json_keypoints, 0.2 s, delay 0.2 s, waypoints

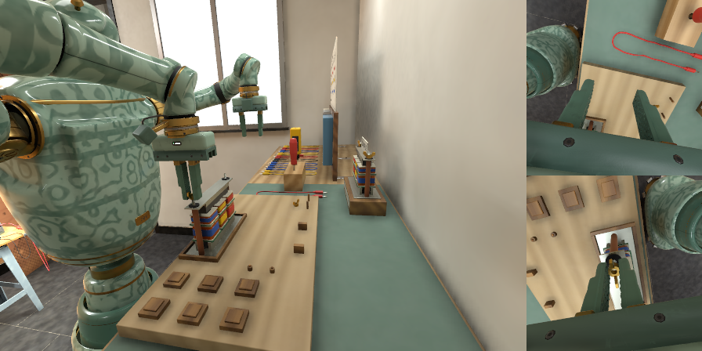R 401 -127 174, 0 0 -100, -100 -1 0, 13. L 419 289 238, 1 -1 -100, 100 1 1, 48. Base. Camera 665 -562 348, -24 93 -29, 97 23 -7
{"right": {"points": [401.1, -127.5, 294.4, 417.8, -127.2, 174.4, 384.8, -127.5, 174.4]}, "left": {"points": [417.9, 290.4, 358.1, 452.8, 289.8, 238.3, 384.6, 289.0, 237.9]}, "base": [0.0, 0.0, 0.000]}

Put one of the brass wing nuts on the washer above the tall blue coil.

{"right": {"points": [401.7, -127.1, 290.3, 415.4, -127.3, 170.3, 387.6, -127.1, 170.3]}, "left": {"points": [418.2, 290.7, 357.9, 453.0, 290.1, 238.1, 384.8, 289.3, 237.7]}, "base": [0.0, -0.5, 0.000]}
